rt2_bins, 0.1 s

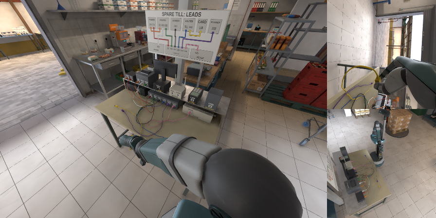R 219 577 202, 60 39 -69, -46 88 9, 0, tips 15 34 124, 16 58 126, 6 39 70. Base. Head 32 42. Camera 11 217 766, 63 40 -67, 54 -84 0

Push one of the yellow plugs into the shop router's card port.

0 128 128 128 128 128 128 255 128 128 128 128 128 128 128 128 128 110 128 118 128 128
